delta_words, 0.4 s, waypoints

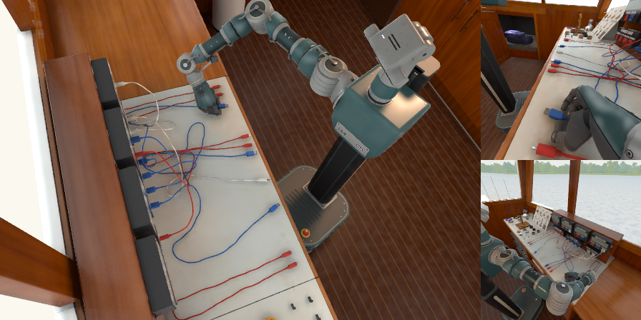R 15 1167 838, 52 85 6, 16 -3 -99, 12, tips 17 28 107, 17 66 108, 6 43 74, -10 40 66, -22 39 59. Base. Camera 1985, 7 89 46, 100 -8 0

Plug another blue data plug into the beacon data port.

R right 3 near 1 tipaway 0 close 7t500505500i501495500m500500500r500500500l500500500 B500500500
